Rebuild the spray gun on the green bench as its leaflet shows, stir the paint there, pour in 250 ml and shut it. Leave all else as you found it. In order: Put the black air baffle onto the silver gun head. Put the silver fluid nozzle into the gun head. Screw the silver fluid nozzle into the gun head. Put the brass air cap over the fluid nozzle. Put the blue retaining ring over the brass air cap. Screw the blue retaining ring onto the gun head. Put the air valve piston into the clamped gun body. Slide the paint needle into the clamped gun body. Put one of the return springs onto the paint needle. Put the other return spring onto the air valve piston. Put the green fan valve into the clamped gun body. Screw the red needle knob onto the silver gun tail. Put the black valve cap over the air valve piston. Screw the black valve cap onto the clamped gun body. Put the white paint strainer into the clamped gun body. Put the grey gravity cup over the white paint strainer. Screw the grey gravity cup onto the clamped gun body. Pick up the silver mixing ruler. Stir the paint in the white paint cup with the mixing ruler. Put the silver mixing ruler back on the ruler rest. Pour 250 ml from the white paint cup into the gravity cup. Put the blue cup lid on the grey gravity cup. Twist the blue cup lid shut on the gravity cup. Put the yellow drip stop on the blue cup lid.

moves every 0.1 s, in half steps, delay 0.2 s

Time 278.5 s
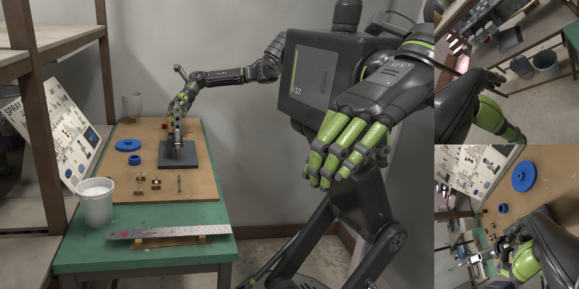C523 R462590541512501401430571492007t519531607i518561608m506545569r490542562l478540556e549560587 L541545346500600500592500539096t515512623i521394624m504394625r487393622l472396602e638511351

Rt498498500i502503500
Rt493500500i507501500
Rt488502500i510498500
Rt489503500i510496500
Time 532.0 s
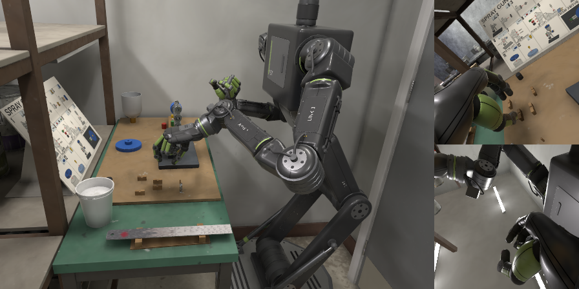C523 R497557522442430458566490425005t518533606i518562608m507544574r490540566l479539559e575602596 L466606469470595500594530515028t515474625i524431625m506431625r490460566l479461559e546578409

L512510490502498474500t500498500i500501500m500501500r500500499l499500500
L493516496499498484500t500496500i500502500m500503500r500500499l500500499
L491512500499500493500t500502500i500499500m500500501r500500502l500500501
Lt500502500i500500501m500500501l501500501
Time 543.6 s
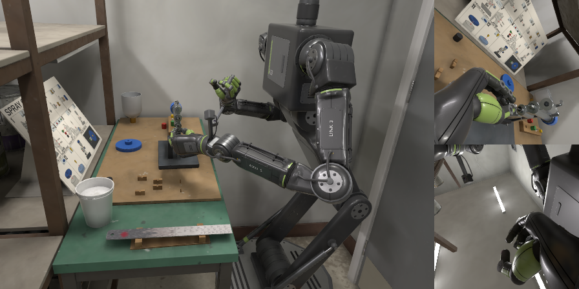C523 R497557522442430458565490425005t518533606i518562608m507544574r490540566l479539559e575602596 L470594500476502597593473524000t515461625i524447625m506446625r490458559l478459553e568594420

L499500511
L498498508
L499498506
L500498504
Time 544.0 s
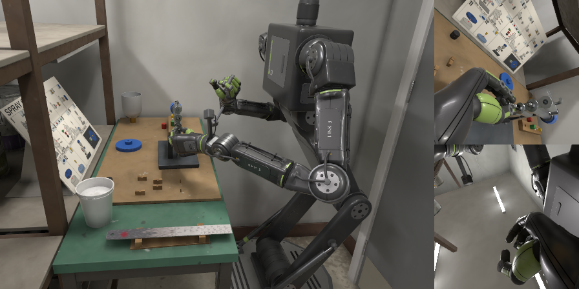C523 R497557522442430458565490425005t518533606i518562608m507544574r490540566l479539559e575602596 L470595502476502597593473523000t515461625i524447625m506446625r490458559l478459553e568595422

L500498504
hold
L498500504
hold
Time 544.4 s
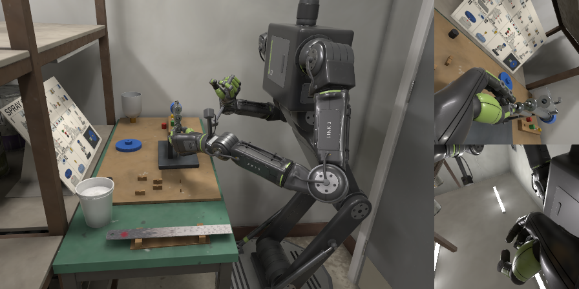C523 R497557522442430458565490425005t518533606i518562608m507544574r490540566l479539559e575602596 L470594503476502597593473523000t515461625i524447625m506446625r490458559l478459553e568596423

L500498504
L500498504
hold
L499500502
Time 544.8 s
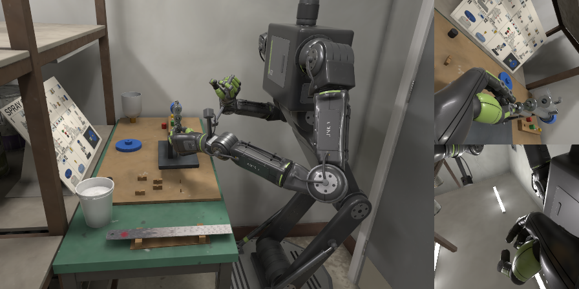C523 R497557522442430458565490425005t518533606i518562608m507544574r490540566l479539559e575602596 L469595504476502597593473523000t515461625i524447625m506446625r490458559l478459553e568596423

L500498504
L500498504
hold
L499500502t500494498
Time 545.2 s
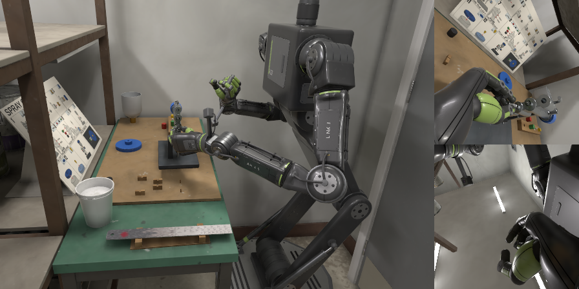C523 R497557522442430458566490425005t518533606i518562608m507544574r490540566l479539559e575602596 L469594504476502597593473523000t515461625i524447625m506446625r490458559l478459553e567597424

L498500504
L500498504
L500498504
L499498506
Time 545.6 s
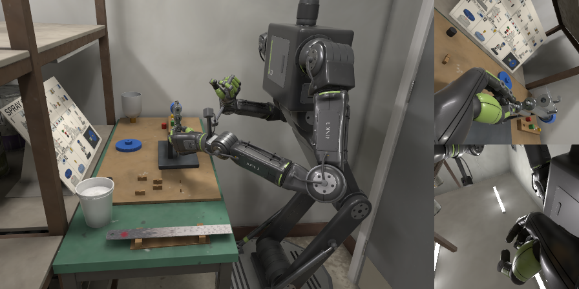C523 R497557522442430458566490425005t518533606i518562608m507544574r490540566l479539559e575602596 L469595505476501597593473523000t515461624i524447625m506446626r490458559l478459553e567597425

L498500508
L498500508
L498500508
L499498506
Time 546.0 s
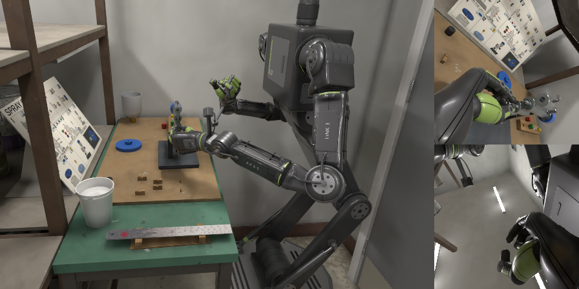C523 R497557522442430458566490425005t518533606i518562608m507544574r490540566l479539559e575602596 L469594506476501597594473523000t515461624i524447625m506446626r490458559l478459553e567598426

L500498504
hold
hold
hold
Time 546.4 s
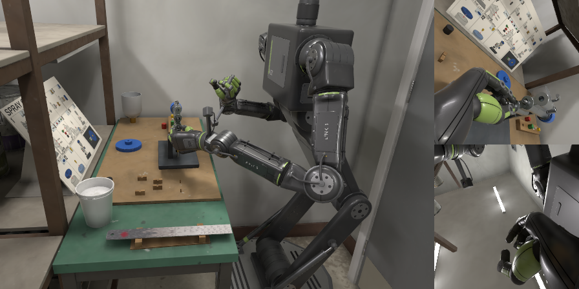C523 R497557522442430458565490425005t518533606i518562608m507544574r490540566l479539559e575602596 L469594507476502597593473523000t515461624i524447625m506446626r490458559l478459553e567599427

hold
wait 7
Lt499497499m500502499
Lt500499500i500501500m500501500
Lt500502500i500498500m500498500
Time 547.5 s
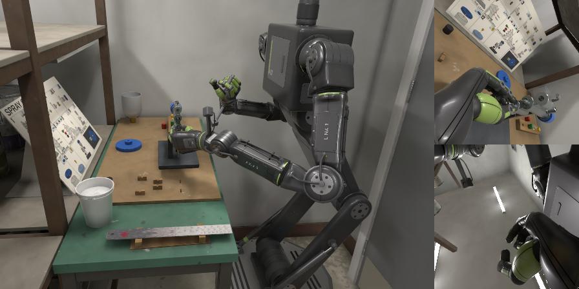C523 R497557522442430458565490425005t518533606i518562608m507544574r490540566l479539559e575602596 L469594507476502597593473523000t515461624i524447625m506446626r490458559l478459553e567599428

Lt500504500i500496500m500496500
Lt500508500i501490500m500491500r500500502l500501501
Li500491500m500492500r500502503
Lt500504500i500495500m500496500r501502504l500500502
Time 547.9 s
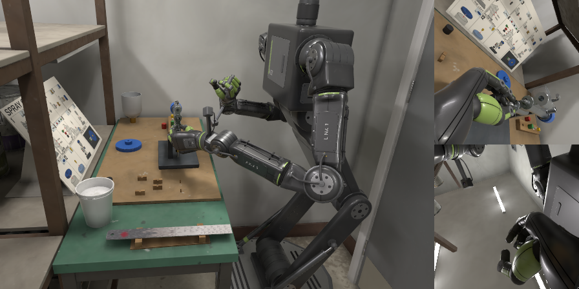C523 R497557522442430458565490425005t518533606i518562608m507544574r490540566l479539559e575602596 L469594507476502597593473523006t515464625i524444625m506443626r490458559l478459553e567599428

Ll500500502
Lr500500502
Lr500500502l500500502
L502498496r500500502
L502498487r500500502l500500502
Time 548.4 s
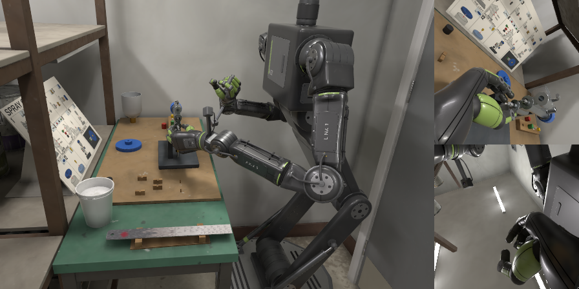C523 R497557522442430458566490425005t518533606i518562608m507544574r490540566l479539559e575602596 L469594507476502597593473523017t515469625i524437625m506437626r490460563l478460555e567599428

L502500479r500499502l501501503
L499502475
L490504479
L481504488
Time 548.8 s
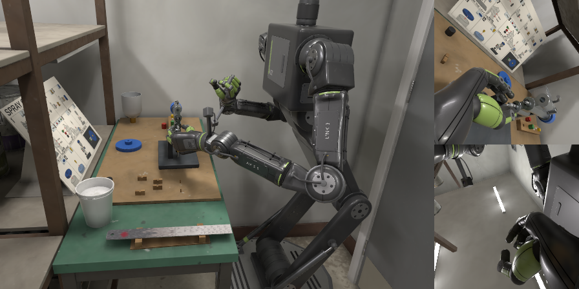C523 R497557523442430459566490425005t518533606i518562608m507544574r490540566l479539559e575602596 L469594506476502597593473523017t515469625i524437625m506437626r490460565l478460557e567597425

L479504497
L487504503
L494500504
L498500504
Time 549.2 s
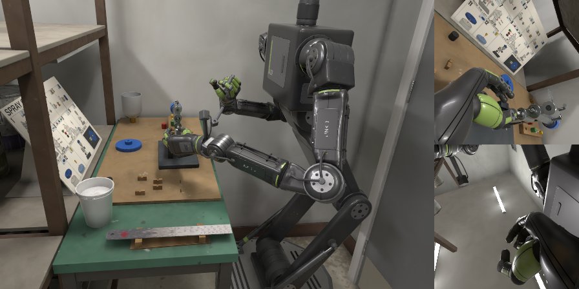C523 R497557522442430458565490425005t518533606i518562608m507544574r490540566l479539559e575602596 L467595502476501597593473523017t515469625i524437625m506437626r490460566l479461559e564595421

hold
hold
hold
hold
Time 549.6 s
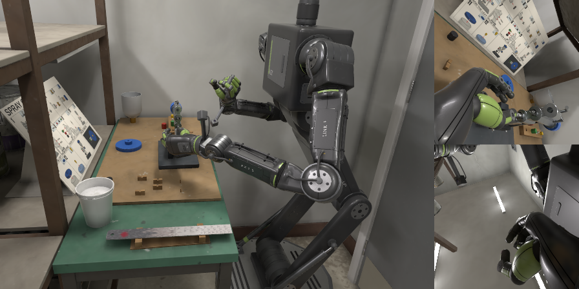C523 R497557522442430458566490425005t518533606i518562608m507544574r490540566l479539559e575602596 L465596502476502597593473523017t515469625i524437625m506437626r490460566l479461559e563595422

L500498504502502501500
hold
L500500504500500500500
L499498506
L499498506
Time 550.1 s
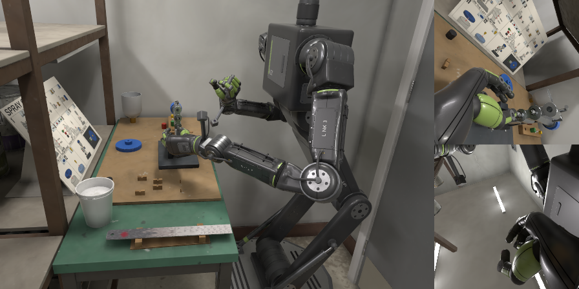C523 R497557522442430458565490425005t518533606i518562608m507544574r490540566l479539559e575602596 L465596503477501597594473522017t515469625i524437625m506437626r490460566l479461559e563594421

L499498506
L499500506
L499498506
L499500506
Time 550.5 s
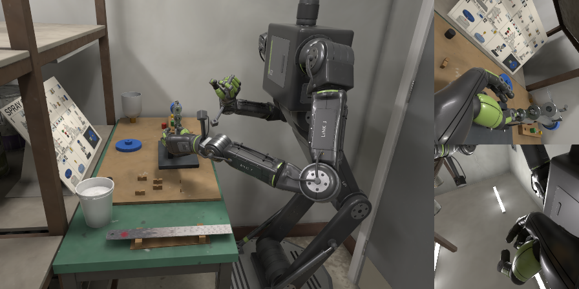C523 R497557522442430458565490425005t518533606i518562608m507544574r490540566l479539559e575602596 L465596504477501597594473523017t515469625i524437625m506437626r490460566l479461559e563595423

L500498504
L500500504
L500498504
hold
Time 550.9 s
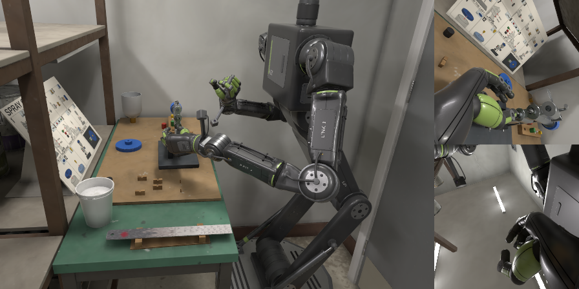C523 R497557522442430458565490425005t518533606i518562608m507544574r490540566l479539559e575602596 L465596505477501597594473523017t515469625i524437625m506437626r490460566l479461559e563596424

L501498503
hold
L500498504
hold
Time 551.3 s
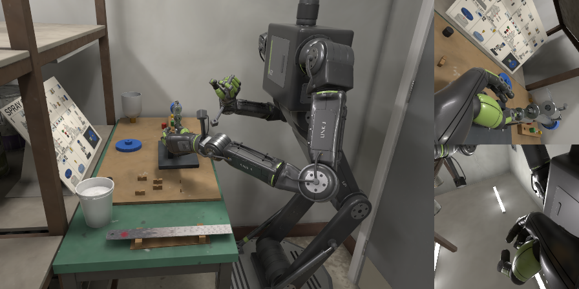C523 R497557522442430458565490425005t518533606i518562608m507544574r490540566l479539559e575602596 L465596506477501597594473523017t515469625i524437625m506437626r490460566l479461559e563597425

L498498504
L500498500
hold
hold
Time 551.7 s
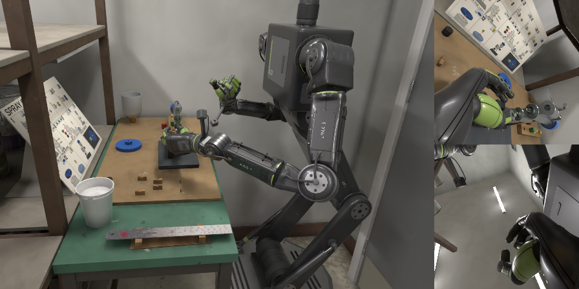C523 R497557522442430458566490425005t518533606i518562608m507544574r490540566l479539559e575602596 L465596506477501597594473523017t515469625i524437625m506437626r490460566l479461559e563597425

hold
hold
hold
hold
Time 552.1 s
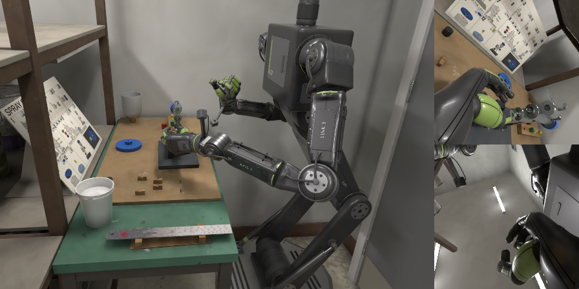C523 R497557522442430458565490425005t518533606i518562608m507544574r490540566l479539559e575602596 L465596506477501597594473523017t515469625i524437625m506437626r490460566l479461559e563597425

hold
hold
hold
hold
hold
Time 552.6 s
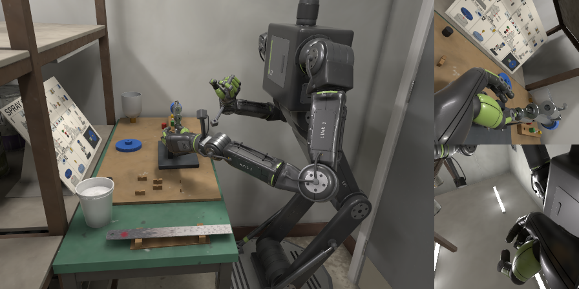C523 R497557522442430458565490425005t518533606i518562608m507544574r490540566l479539559e575602596 L465596506477501597594473523017t515469625i524437625m506437626r490460566l479461559e563597425

hold
hold
hold
hold
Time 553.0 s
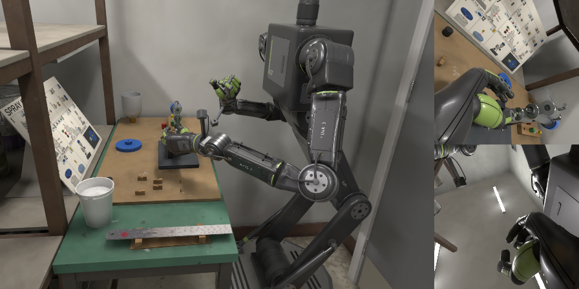C523 R497557522442430458565490425005t518533606i518562608m507544574r490540566l479539559e575602596 L465596506477501597594473523017t515469625i524437625m506437626r490460566l479461559e563597425

hold
hold
hold
hold
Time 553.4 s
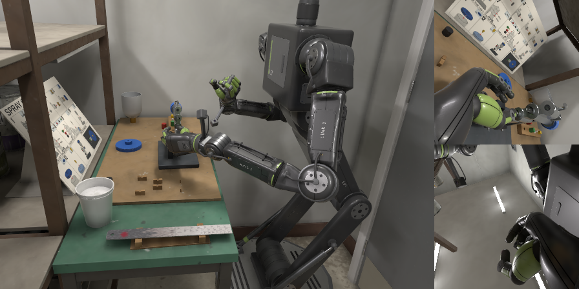C523 R497557522442430458566490425005t518533606i518562608m507544574r490540566l479539559e575602596 L465596506477501597594473523017t515469625i524437625m506437626r490460566l479461559e563597425

hold
hold
hold
hold
hold
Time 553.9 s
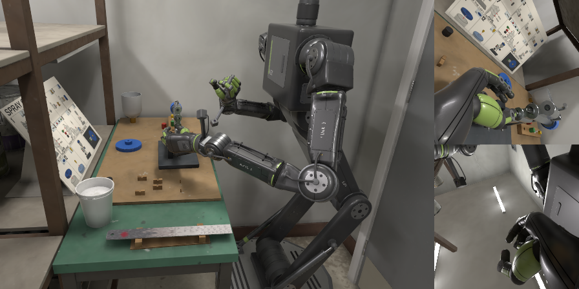C523 R497557522442430458565490425005t518533606i518562608m507544574r490540566l479539559e575602596 L465596506477501597594473523017t515469625i524437625m506437626r490460566l479461559e563597425

hold
hold
hold
hold
hold
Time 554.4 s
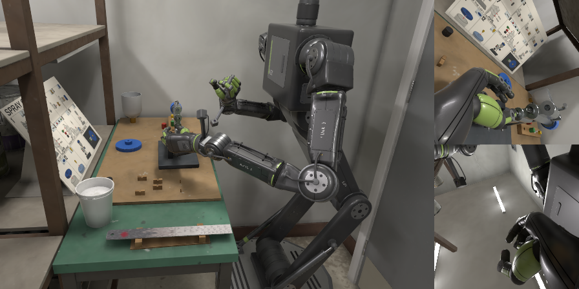C523 R497557522442430458565490425005t518533606i518562608m507544574r490540566l479539559e575602596 L465596506477501597594473523017t515469625i524437625m506437626r490460566l479461559e563597425

hold
hold
hold
hold
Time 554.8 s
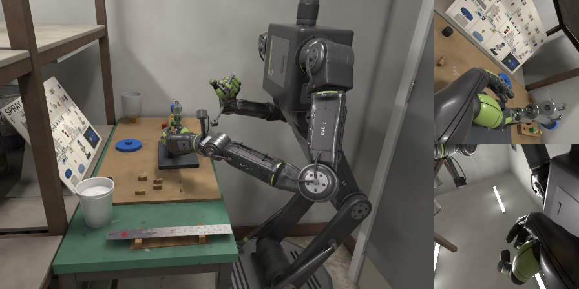C523 R497557522442430458565490425005t518533606i518562608m507544574r490540566l479539559e575602596 L465596506477501597594473523017t515469625i524437625m506437626r490460566l479461559e563597425

hold
hold
hold
hold
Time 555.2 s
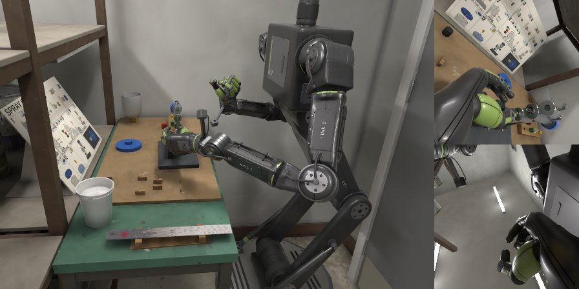C523 R497557522442430458565490425005t518533606i518562608m507544574r490540566l479539559e575602596 L465596506477501597594473523017t515469625i524437625m506437626r490460566l479461559e563597425

hold
hold
hold
hold
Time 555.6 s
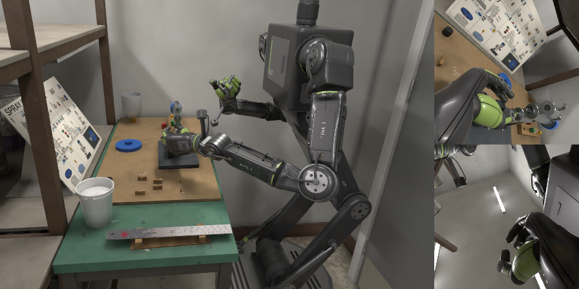C523 R497557522442430458565490425005t518533606i518562608m507544574r490540566l479539559e575602596 L465596506477501597594473523017t515469625i524437625m506437626r490460566l479461559e563597425

hold
hold
hold
hold
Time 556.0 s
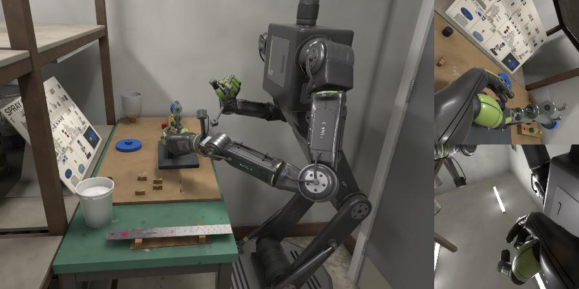C523 R497557522442430458565490425005t518533606i518562608m507544574r490540566l479539559e575602596 L465596506477501597594473523017t515469625i524437625m506437626r490460566l479461559e563597425

hold
hold
hold
hold
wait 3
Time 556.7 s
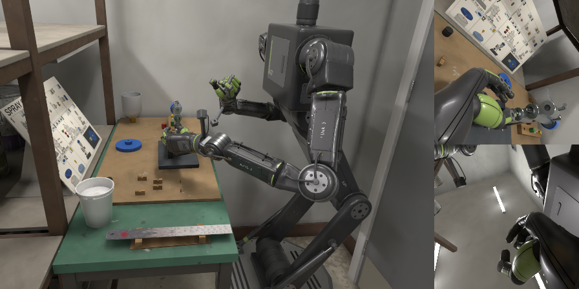C523 R497557522442430458566490425005t518533606i518562608m507544574r490540566l479539559e575602596 L465596506477501597594473523017t515469625i524437625m506437626r490460566l479461559e563597425

hold
hold
hold
hold
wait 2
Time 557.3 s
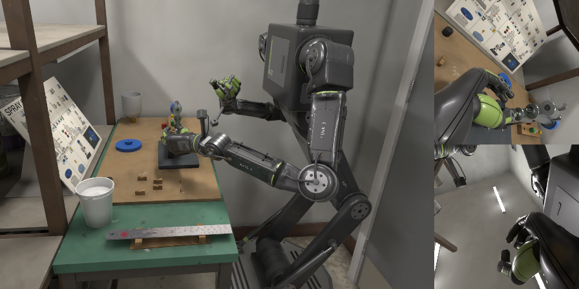C523 R497557522442430458565490425005t518533606i518562608m507544574r490540566l479539559e575602596 L465596506477501597594473523017t515469625i524437625m506437626r490460566l479461559e563597425

hold
hold
hold
hold
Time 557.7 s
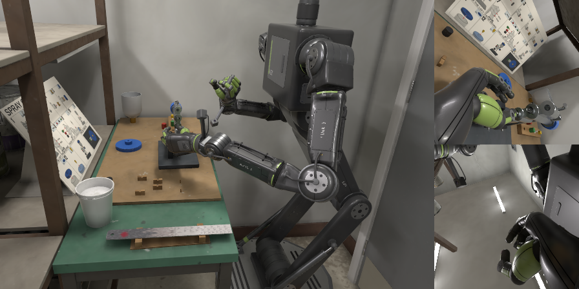C523 R497557522442430458565490425005t518533606i518562608m507544574r490540566l479539559e575602596 L465596506477501597594473523017t515469625i524437625m506437626r490460566l479461559e563597425

hold
hold
hold
hold
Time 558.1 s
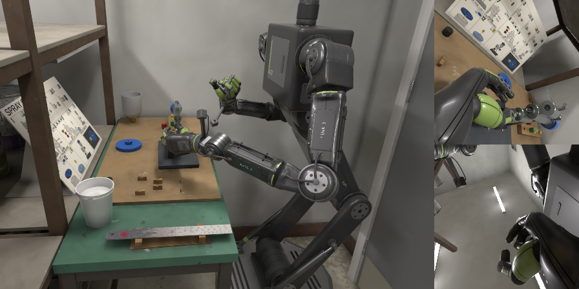C523 R497557522442430458565490425005t518533606i518562608m507544574r490540566l479539559e575602596 L465596506477501597594473523017t515469625i524437625m506437626r490460566l479461559e563597425

hold
hold
hold
hold
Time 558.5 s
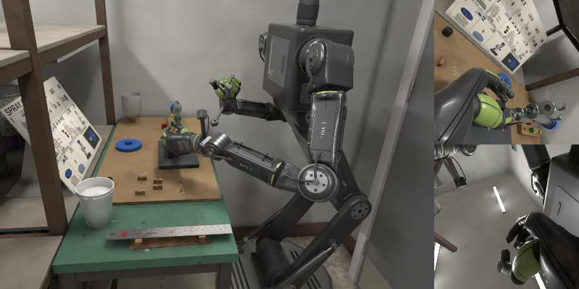C523 R497557522442430458565490425005t518533606i518562608m507544574r490540566l479539559e575602596 L465596506477501597594473523017t515469625i524437625m506437626r490460566l479461559e563597425

hold
hold
hold
hold
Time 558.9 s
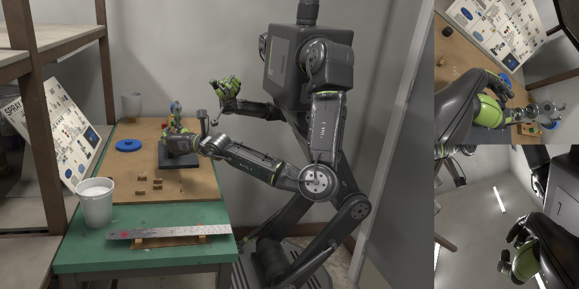C523 R497557522442430458565490425005t518533606i518562608m507544574r490540566l479539559e575602596 L465596506477501597594473523017t515469625i524437625m506437626r490460566l479461559e563597425

hold
hold
hold
hold
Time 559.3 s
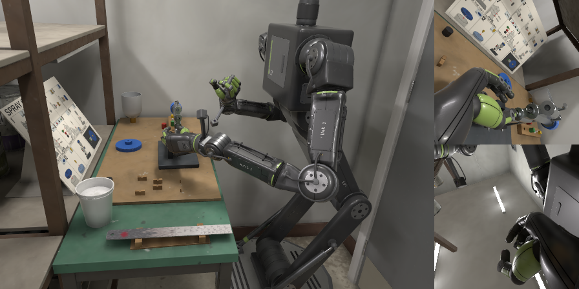C523 R497557522442430458566490425005t518533606i518562608m507544574r490540566l479539559e575602596 L465596506477501597594473523017t515469625i524437625m506437626r490460566l479461559e563597425

L503500479
L502496459497500501500
L485474450485502499500
L464448455472506497500
L451414469457508497500
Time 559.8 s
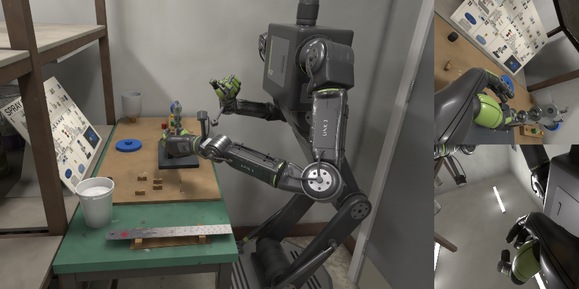C523 R497557522442430458566490425005t518533606i518562608m507544574r490540566l479539559e575602596 L465596500477503597594473523017t515469625i524437625m506437626r490460566l479461559e563594421

L453386486445510498500
L481376502441510498500e385426476
L516382512442510496500
L540406518449508495500
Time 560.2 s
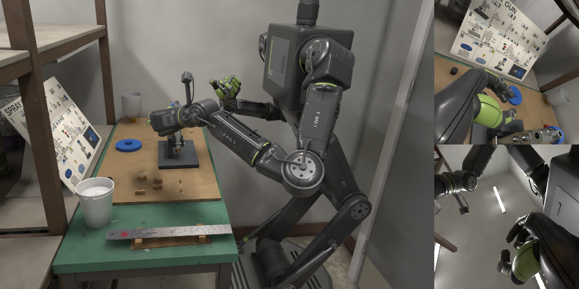C523 R497557522442430458565490425005t518533606i518562608m507544574r490540566l479539559e575602596 L456577494483535592595480525017t515469625i524437625m506437626r490460566l479461559e548584414

L548432521459508498500
L539456520470506498500
L526472515479506498500
L511486510489504499500
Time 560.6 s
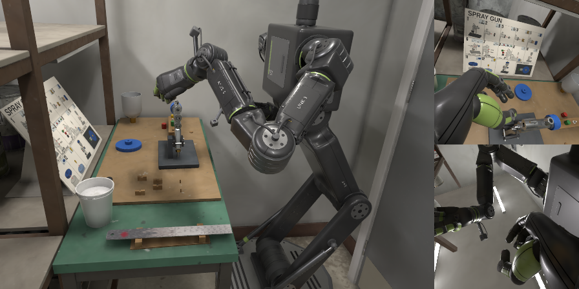C523 R497557522442430459565490425005t518533606i518562608m507544574r490540566l479539559e575602596 L464561497488565575596487526017t515469625i524437625m506437626r490460566l479461559e528569412

hold
hold
L502498501
hold
